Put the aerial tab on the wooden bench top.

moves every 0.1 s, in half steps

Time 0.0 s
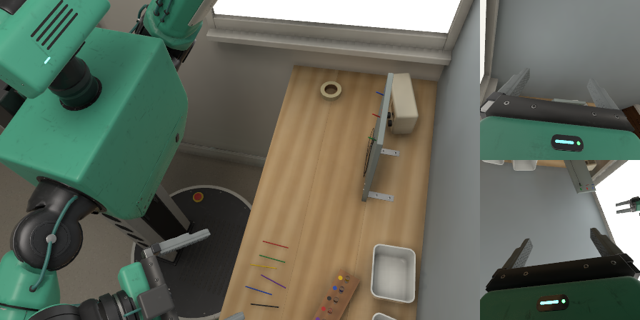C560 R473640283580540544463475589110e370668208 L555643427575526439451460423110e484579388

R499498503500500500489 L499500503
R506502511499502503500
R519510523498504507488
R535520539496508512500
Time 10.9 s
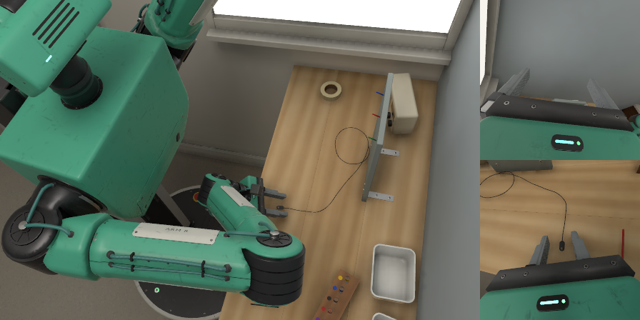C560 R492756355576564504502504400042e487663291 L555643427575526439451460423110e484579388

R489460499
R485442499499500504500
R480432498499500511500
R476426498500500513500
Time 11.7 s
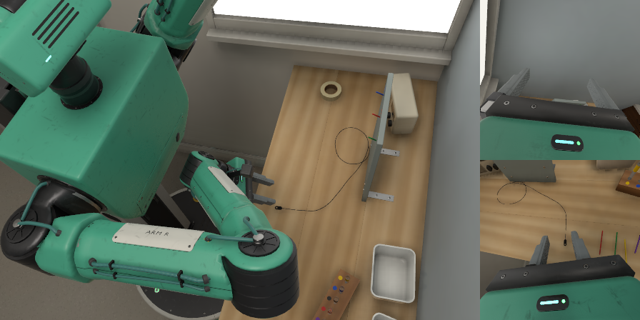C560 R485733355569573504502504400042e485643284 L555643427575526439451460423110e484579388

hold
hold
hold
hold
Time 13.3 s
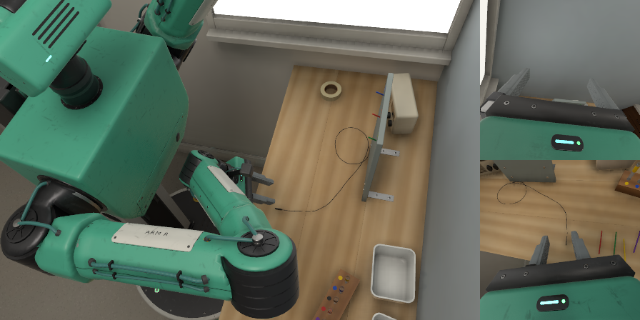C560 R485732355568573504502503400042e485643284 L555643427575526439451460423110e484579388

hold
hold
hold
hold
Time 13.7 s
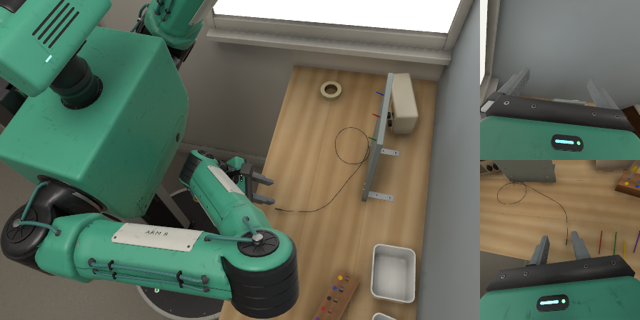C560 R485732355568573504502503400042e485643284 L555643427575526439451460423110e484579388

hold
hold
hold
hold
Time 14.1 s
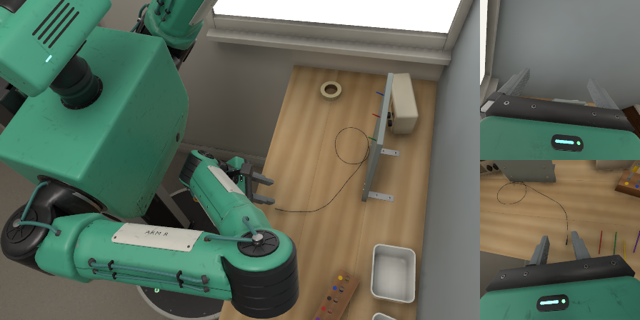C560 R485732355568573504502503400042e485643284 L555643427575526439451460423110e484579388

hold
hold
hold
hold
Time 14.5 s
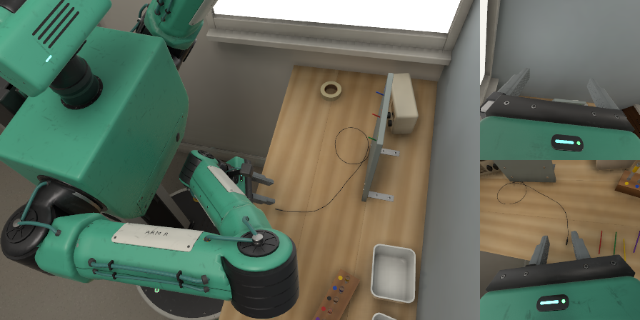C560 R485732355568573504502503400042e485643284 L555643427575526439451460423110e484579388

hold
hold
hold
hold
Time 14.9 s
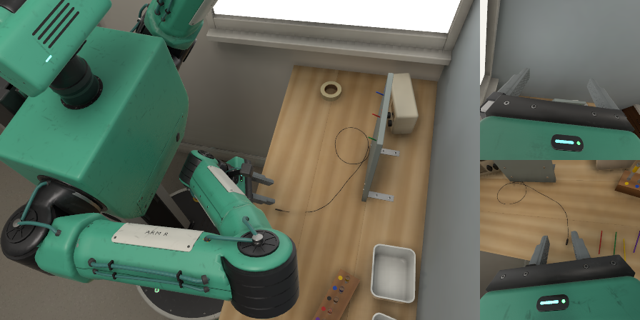C560 R485732355568573504502503400042e485643284 L555643427575526439451460423110e484579388

hold
hold
hold
hold
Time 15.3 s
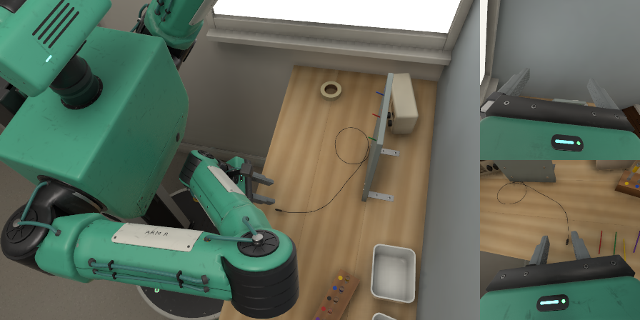C560 R485732355568573504502503400042e485643284 L555643427575526439451460423110e484579388

hold
hold
hold
hold
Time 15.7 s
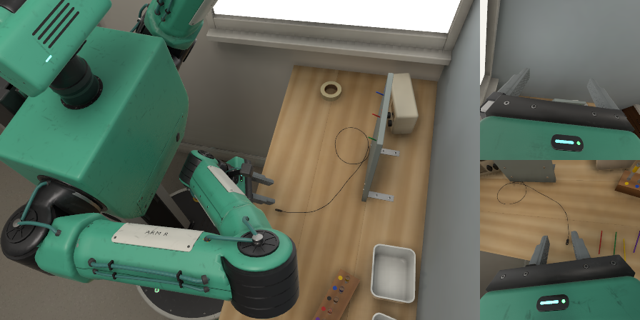C560 R485732355568573504502503400042e485643284 L555643427575526439451460423110e484579388

hold
hold
hold
hold
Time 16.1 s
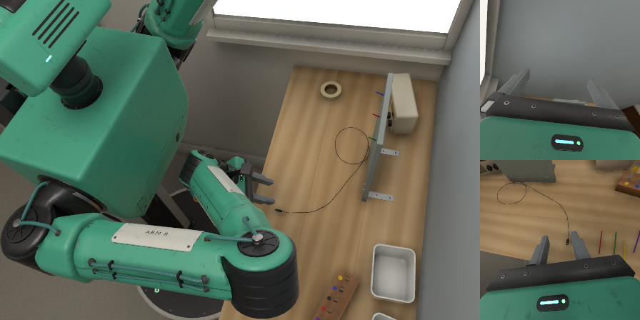C560 R485732355568573504502503400042e485643284 L555643427575526439451460423110e484579388

hold
hold
hold
hold
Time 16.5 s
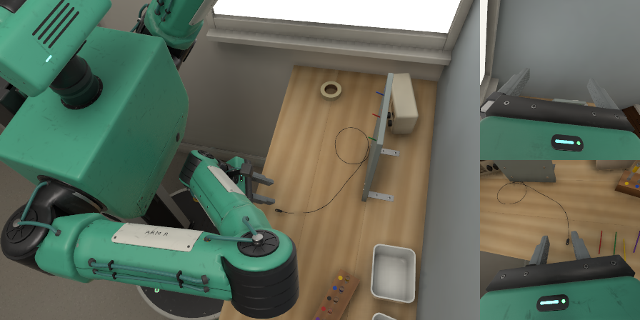C560 R485732355568573504502503400042e485643284 L555643427575526439451460423110e484579388

hold
hold
hold
hold
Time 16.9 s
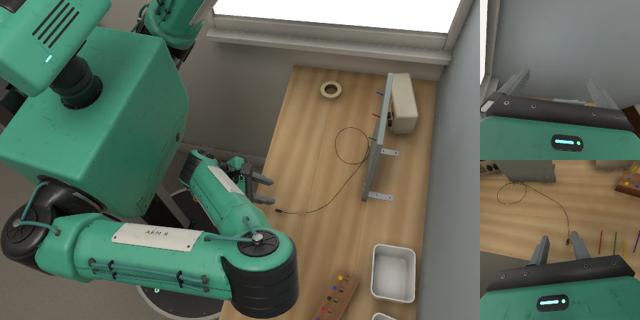C560 R485732355568573504502503400042e485643284 L555643427575526439451460423110e484579388

hold
hold
hold
hold
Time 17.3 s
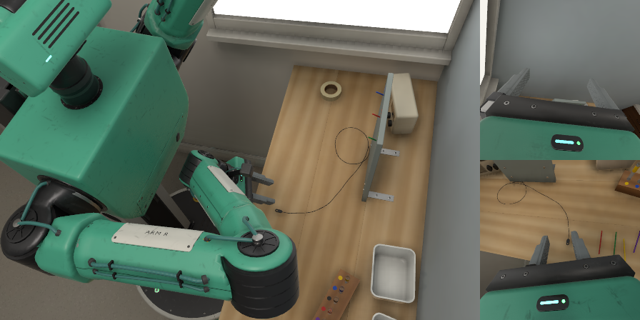C560 R485732355568573504502503400042e485643284 L555643427575526439451460423110e484579388

hold
hold
hold
hold
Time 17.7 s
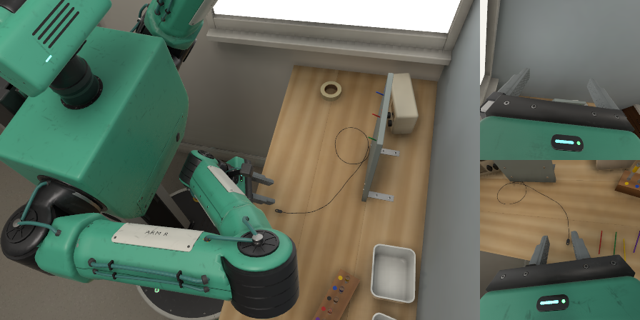C560 R485732355568573504502503400042e485643284 L555643427575526439451460423110e484579388

hold
hold
hold
hold
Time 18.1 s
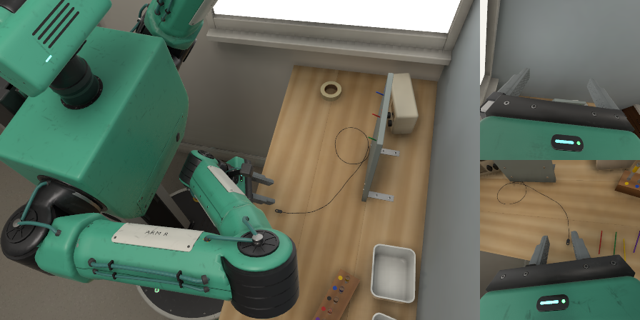C560 R485732355568573504502503400042e485643284 L555643427575526439451460423110e484579388

hold
hold
hold
hold
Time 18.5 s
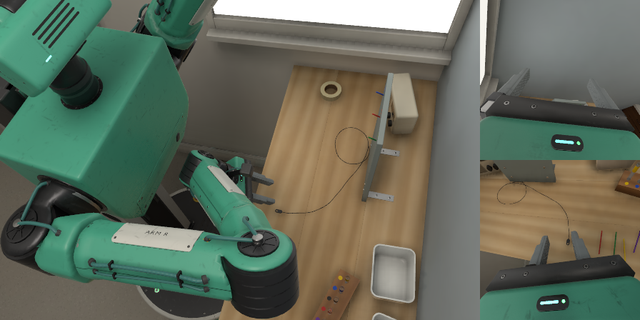C560 R485732355568573504502503400042e485643284 L555643427575526439451460423110e484579388

hold
hold
hold
hold
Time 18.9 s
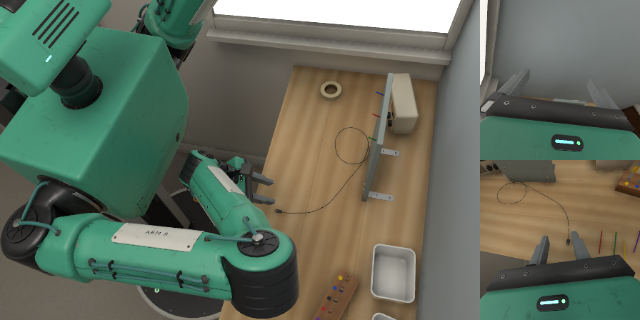C560 R485732355568573504502503400042e485643284 L555643427575526439451460423110e484579388

hold
hold
hold
hold
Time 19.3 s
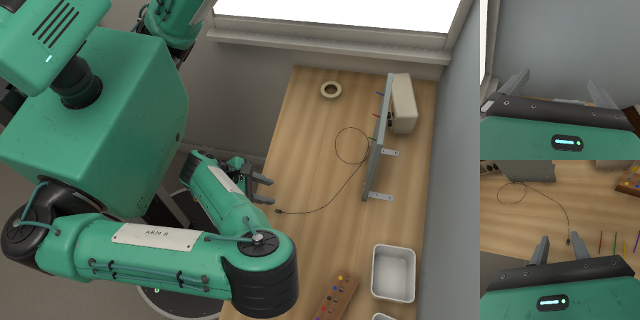C560 R485732355568573504502503400042e485643284 L555643427575526439451460423110e484579388

hold
hold
hold
hold
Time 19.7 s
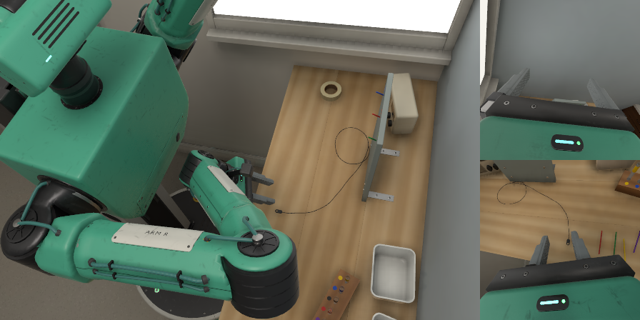C560 R485732355568573504502503400042e485643284 L555643427575526439451460423110e484579388

hold
hold
hold
hold
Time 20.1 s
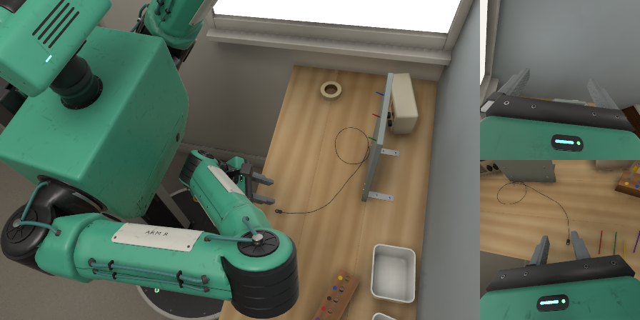C560 R485732355568573504502503400042e485643284 L555643427575526439451460423110e484579388

done
